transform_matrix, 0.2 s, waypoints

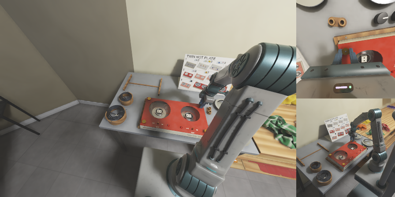R 491 -134 78, 0 3 -100, -100 8 0, 23. Base. Camera 1 165 633, 65 11 -75, 17 -99 0
matrix: -0.079 -0.997 0.002 0.491 -0.997 0.079 0.025 -0.134 -0.025 0.000 -1.000 0.078; gripper: 0.023
base: 0.000 0.000 0.000

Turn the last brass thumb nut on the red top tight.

matrix: -0.575 -0.818 -0.003 0.490 -0.818 0.574 0.014 -0.137 -0.009 0.011 -1.000 0.076; gripper: 0.000
